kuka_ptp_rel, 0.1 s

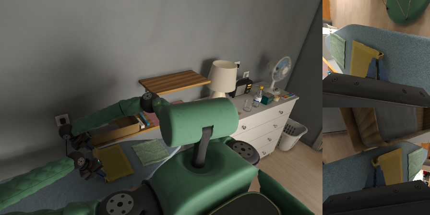R joints 94 -9 -114 67 -86 100 73, 792 200 42, 0 -54 -84, 0 -84 54, 4. L joints 83 69 -102 132 93 -49 56, 548 200 42, 0 -55 -84, 1 84 -55, 6. Torso joints 723. Base. Camera -256 344 975, 72 -45 -53, -50 -86 4

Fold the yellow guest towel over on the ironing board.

R: PTP_REL {A1 -0.57, A2 -0.96, A3 -0.44, A4 -1.33, A5 -0.20, A6 0.28, A7 -0.24}
R: GRIP(1.6)
L: PTP_REL {A1 0.10, A2 0.42, A3 -1.11, A4 -0.50, A5 0.78, A6 1.22, A7 -1.80}
L: GRIP(7.3)
